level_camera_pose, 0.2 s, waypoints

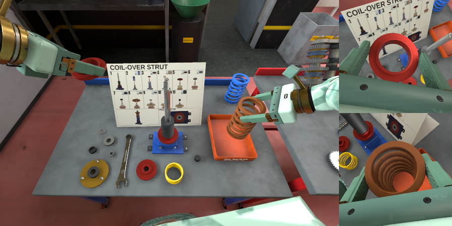R 256 380 302, -61 71 36, 49 -1 87, 80. L -199 214 307, 40 70 59, 82 1 -57, 81. Base. Head -10 53. Camera 642, 0 80 60, 100 0 0
R564595325439571536549499587080 L450554327540570559582501443081 B500500500 E500500

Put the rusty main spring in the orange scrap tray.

R569605325439571536549499587070 L450554326540570559582501443071 E501500
